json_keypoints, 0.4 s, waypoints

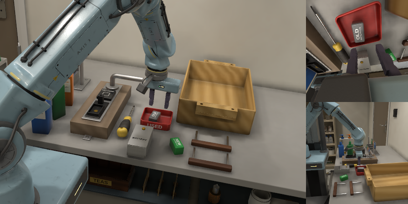R 296 492 88, -1 0 -100, 100 -5 -1, 38. Camera 439 -476 632, -13 86 -49, 98 19 9
{"arm": {"points": [296.7, 492.7, 208.5, 266.8, 493.8, 88.7, 324.9, 490.9, 88.3]}}

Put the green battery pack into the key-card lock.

{"arm": {"points": [379.8, 374.8, 196.9, 351.2, 361.0, 77.1, 407.3, 387.7, 76.7]}}
